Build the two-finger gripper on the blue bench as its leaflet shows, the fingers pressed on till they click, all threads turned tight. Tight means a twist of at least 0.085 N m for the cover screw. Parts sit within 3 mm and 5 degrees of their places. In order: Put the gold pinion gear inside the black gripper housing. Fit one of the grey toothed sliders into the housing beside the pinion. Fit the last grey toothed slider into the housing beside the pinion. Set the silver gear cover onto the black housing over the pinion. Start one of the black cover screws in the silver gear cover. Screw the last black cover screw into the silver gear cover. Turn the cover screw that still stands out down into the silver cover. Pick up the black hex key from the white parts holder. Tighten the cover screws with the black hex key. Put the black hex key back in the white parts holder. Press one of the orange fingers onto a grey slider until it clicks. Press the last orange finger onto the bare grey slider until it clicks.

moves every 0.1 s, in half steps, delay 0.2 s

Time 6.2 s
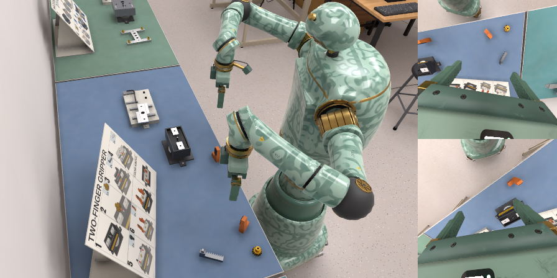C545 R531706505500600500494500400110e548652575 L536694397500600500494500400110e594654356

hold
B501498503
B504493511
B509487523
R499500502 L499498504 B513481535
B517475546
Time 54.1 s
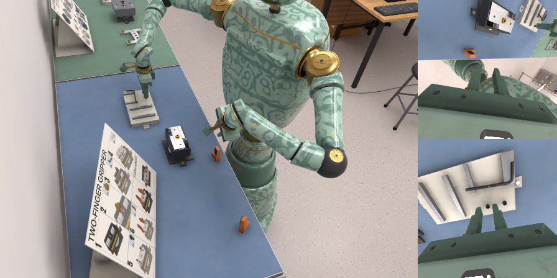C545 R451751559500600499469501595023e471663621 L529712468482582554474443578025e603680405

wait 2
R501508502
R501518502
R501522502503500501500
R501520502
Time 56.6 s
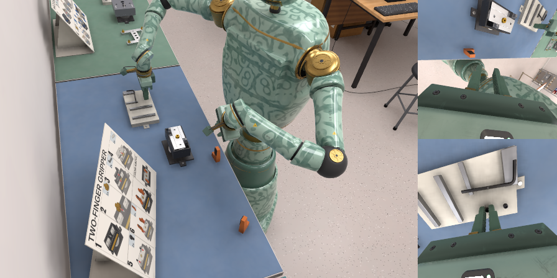C545 R452755560500600501469499595008e470665620 L529712468482582554474443578025e603680405

R528448446
R540454424e468498451
R549460407
R552462401
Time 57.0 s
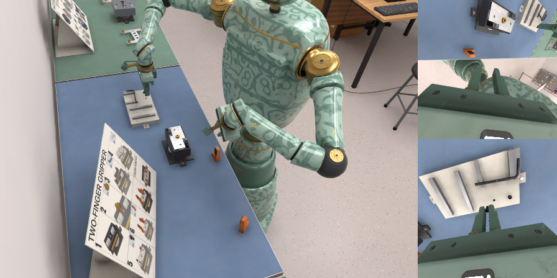C545 R455745553500600500469500595008e469663619 L529712468482582554474443578025e603680405

R553466398
R556468396
R555470394
R555470394
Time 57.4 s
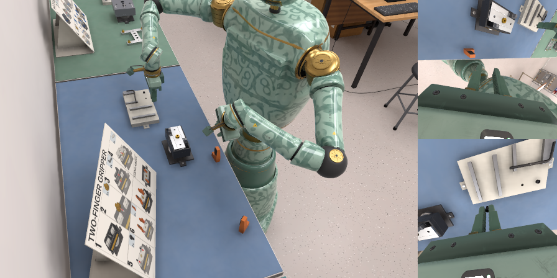C545 R465738533500600501469499595008e460665602 L529712468482582554474443578025e603680405

R556470391
R555470394
R555472394
R554476397
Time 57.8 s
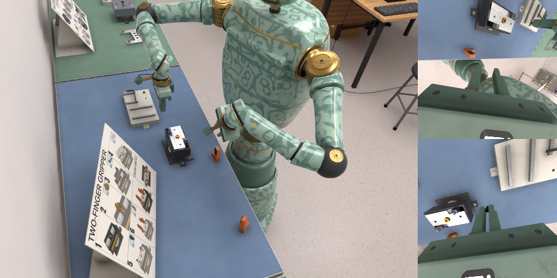C545 R476731510500600501469499595008e455666578 L529712468482582554474443578025e603680405

R550484402
R547496408
R542516419499500498500
R535534434
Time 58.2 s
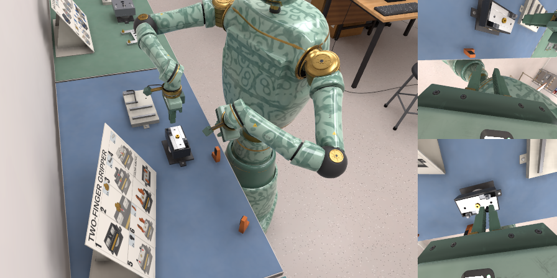C545 R487727489500600501469499595008e458666554 L529712467482582554474443578025e603680405

R521544461
R508544483498500501500
R501530497
hold
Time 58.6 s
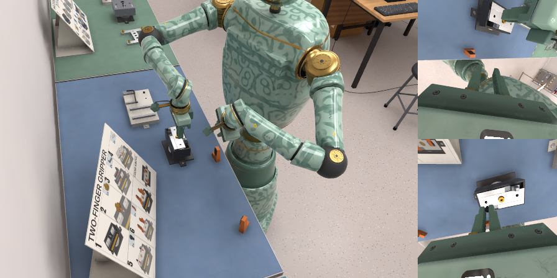C545 R494732475501600501469499595008e464670539 L529712467482582554474443578025e603680405

hold
hold
R499502503
R499506503
R499510503
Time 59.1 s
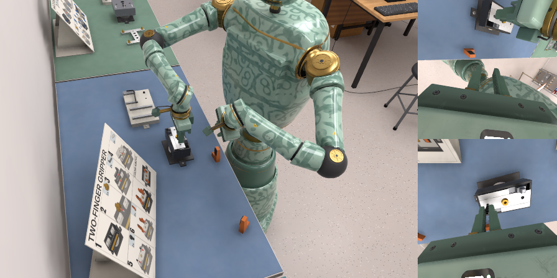C545 R494736474500600501469499595008e465672539 L529712467482582554474443578025e603680405

R498512501
R500512500
R500508500
R503506501
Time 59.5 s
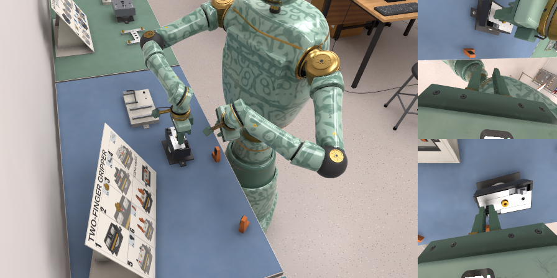C545 R494738475500600501469499595008e465674540 L529712467482582554474443578025e603680405

R501506502
R501508502
R500506500
R500500500
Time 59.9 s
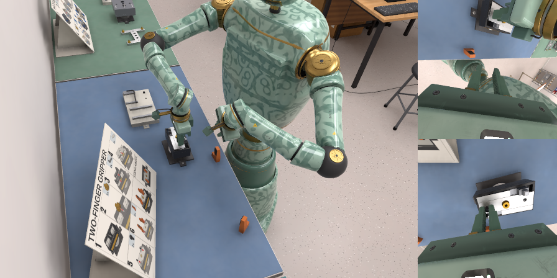C545 R494740474500600501469499595008e465675539 L529712467482582554474443578025e603680405

hold
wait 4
R501500502500500500510
R501500502500500500504
hold
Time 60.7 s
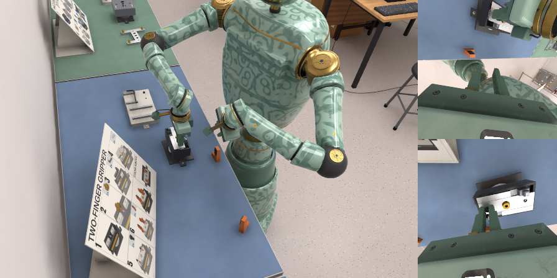C545 R494740474500600501469499595008e465675539 L529712467482582554474443578025e603680405

R504502500
R510506501498500501500
R509506506
R501502513
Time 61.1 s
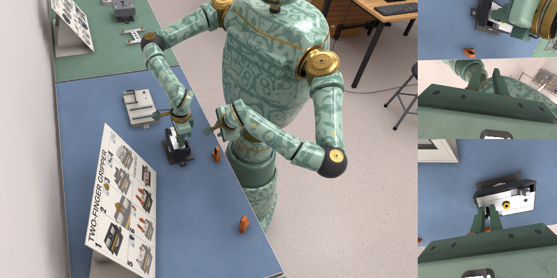C545 R495741474500600501469499595012e465675539 L529712467482582554474443578025e603680405

R487500510
R471500499
R476498484
R497500476
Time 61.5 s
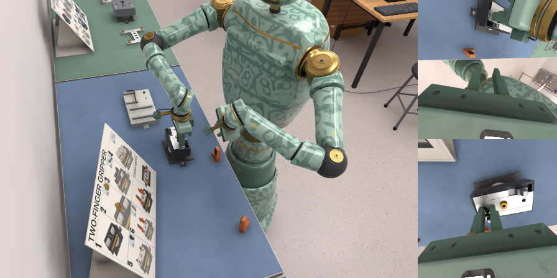C545 R494741476500600500469500595013e465676541 L529712468482582554474443578025e603680405

R521500480
R533498496
R525498515
R504500526
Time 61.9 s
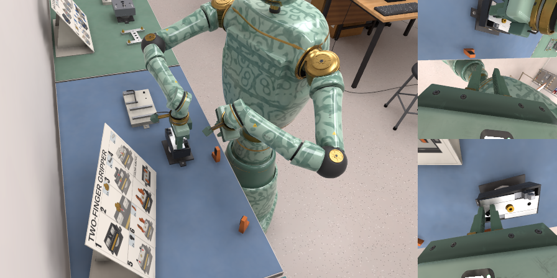C545 R494741472500600500469499595013e466675538 L529712467482582554474443578025e603680405

R480500521
R465500505
R476500487
R498500478
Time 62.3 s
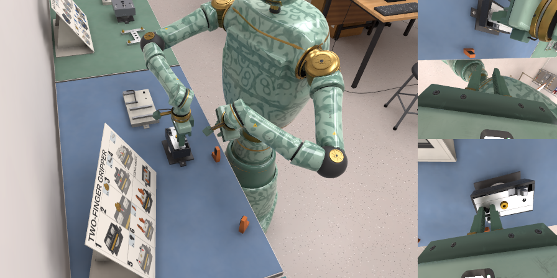C545 R494741476500600500469500595013e465675541 L529712468482582554474443578025e603680405

R521498480
R533498496
R525500515
R506500525
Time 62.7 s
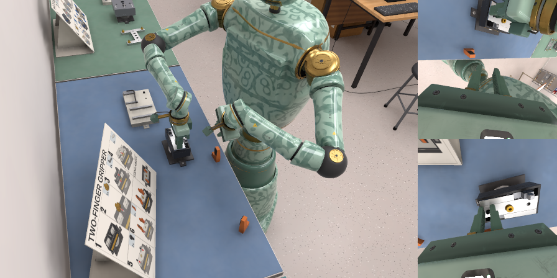C545 R494741472500600500469499595013e466675538 L529712467482582554474443578025e603680405

R482500520
R465500505
R476500487
R497500476
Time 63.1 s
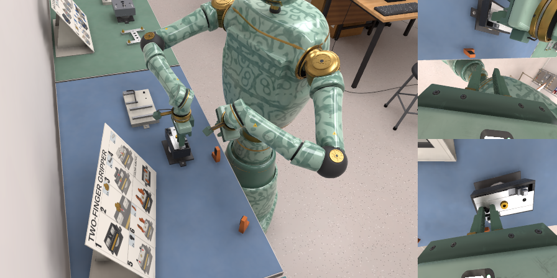C545 R494741476500600500469500595013e465675541 L529712467482582554474443578025e603680405

R521498480
R533498496
R525500515
R507500526
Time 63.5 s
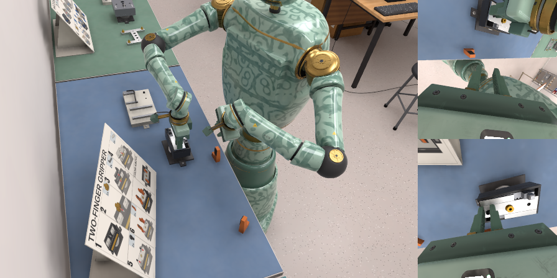C545 R494741472500600500469499595013e466675538 L529712467482582554474443578025e603680405

R482500520
R467498504
R475498485
R497500476
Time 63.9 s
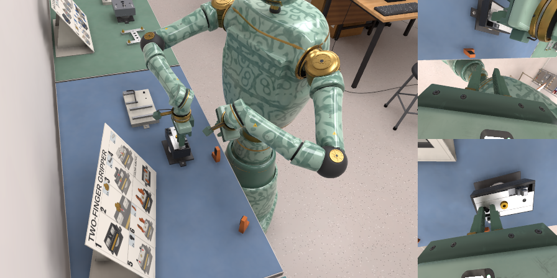C545 R494741476500600500469500595013e465675541 L529712468482582554474443578025e603680405

R520500483
R534498498
R525498515
R506500525
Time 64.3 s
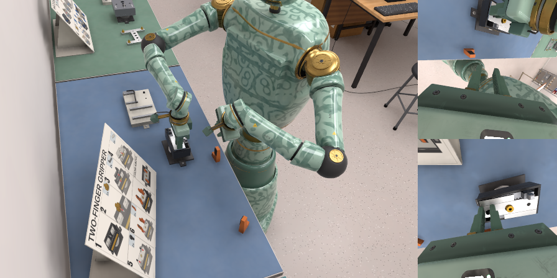C545 R494741472500600500469500595013e466675538 L529712467482582554474443578025e603680405

R482500520
R467500504
R475498485
R497500476
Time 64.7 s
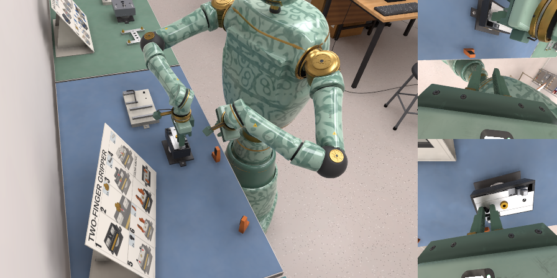C545 R494741476500600500469500595013e465675541 L529712468482582554474443578025e603680405

R519498481
R534498498
R525500515
R506500525
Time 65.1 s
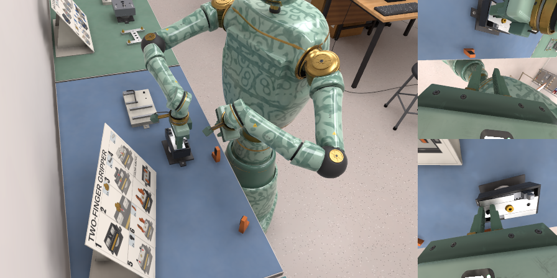C545 R494741472500600501469499595013e466675538 L529712467482582554474443578025e603680405

R482500520
R467500504
R476500487
R498500478
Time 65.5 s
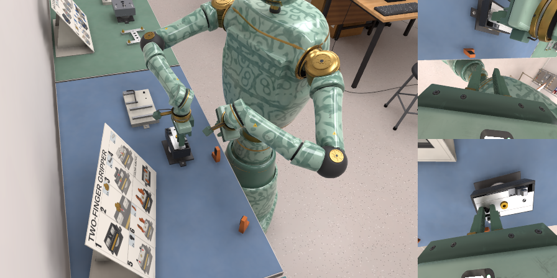C545 R494741476500600500469500595013e465675541 L529712468482582554474443578025e603680405

R519498481
R533498496
R525500515
R506500525
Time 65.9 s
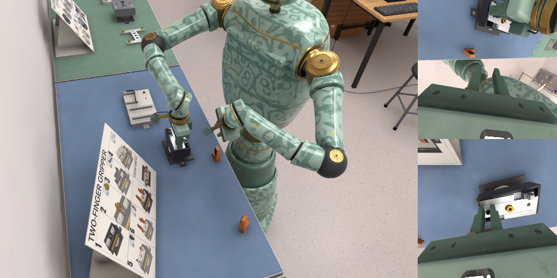C545 R494741472500600500469499595013e466675538 L529712467482582554474443578025e603680405

R482500520
R467498504
R476498487
R497500476
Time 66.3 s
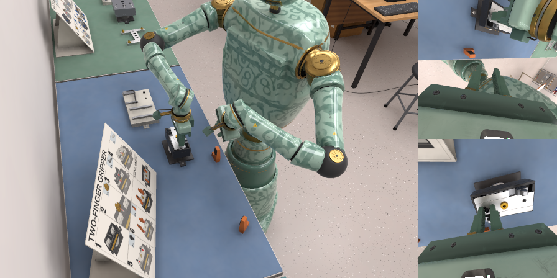C545 R494741476500600500469500595013e465675541 L529712468482582554474443578025e603680405

R521500480
R534498498
R525500515
R506500525
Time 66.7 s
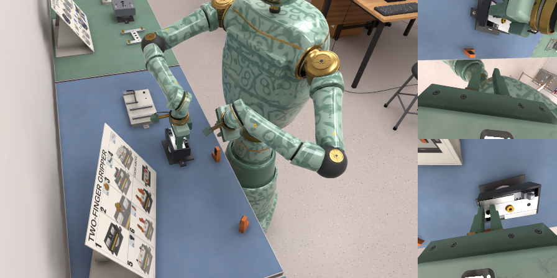C545 R494741472500600501469499595013e466675538 L529712467482582554474443578025e603680405

R482500520
R467498504
R475498485
R497500476
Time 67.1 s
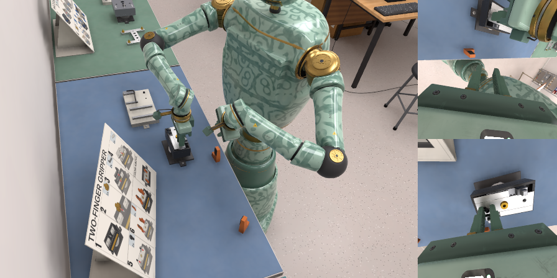C545 R494741476500600500469500595013e465675541 L529712468482582554474443578025e603680405

R520500483
R534498498
R522500510
R502500511
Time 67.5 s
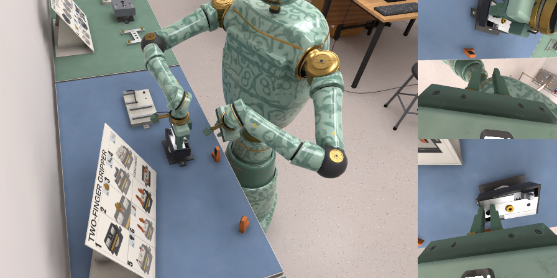C545 R494741472500600501469499595013e466675538 L529712467482582554474443578025e603680405

R489500509
hold
hold
hold
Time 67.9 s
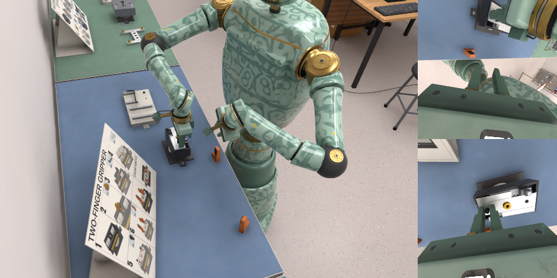C545 R495741474500600500469500595012e466675539 L529712467482582554474443578025e603680405

hold
hold
hold
R501490502
